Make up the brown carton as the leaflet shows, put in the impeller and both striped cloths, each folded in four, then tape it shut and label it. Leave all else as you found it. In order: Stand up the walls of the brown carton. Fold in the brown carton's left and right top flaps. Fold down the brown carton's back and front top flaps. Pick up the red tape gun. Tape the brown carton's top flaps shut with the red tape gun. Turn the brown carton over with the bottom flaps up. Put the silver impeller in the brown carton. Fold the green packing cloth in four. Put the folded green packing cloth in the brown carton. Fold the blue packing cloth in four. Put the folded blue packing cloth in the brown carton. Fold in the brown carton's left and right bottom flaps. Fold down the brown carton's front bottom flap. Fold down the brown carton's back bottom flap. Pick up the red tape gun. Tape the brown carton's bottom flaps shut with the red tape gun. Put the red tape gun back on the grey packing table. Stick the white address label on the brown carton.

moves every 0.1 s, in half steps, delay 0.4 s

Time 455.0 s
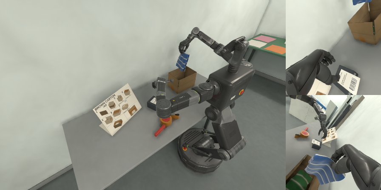C542 R591667577481597488417477449000t516543622i520558625m504557625r487552622l473554609e678661565 L519716498499599510520510402045t515483624i521423625m504423625r487422622l473421609e518665391

R518556509501500494500
R520556510504500493500e523520498
R522556509504500493500e523518498
R526556511504500493500e523516498
R528556513503500495500
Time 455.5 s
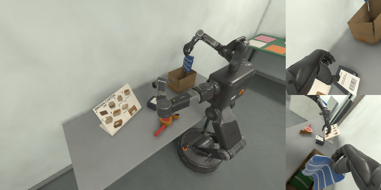C542 R602676580484598491415481451000t516543622i520558625m504558625r487552622l473554609e689667565 L519716498498599510520511402045t515483624i521423625m504423625r487422622l473421609e519665391

R531556515503500495500
R532558517503500495500
R530558516503500495500
R530558516504500493500
R522554509504500493500
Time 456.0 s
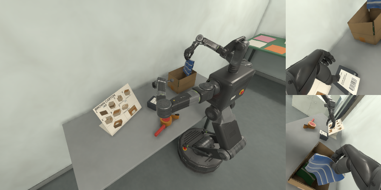C542 R607690583489599494414488451000t516543622i520558625m504557625r487552622l473554609e694672565 L519716498498599510520510402045t515483624i521423625m504423625r487422622l473421609e518665391

R517552506504500493500
R511550505504500493500
R508550503504500493500
R503542499
R498532496502500497500e501506498
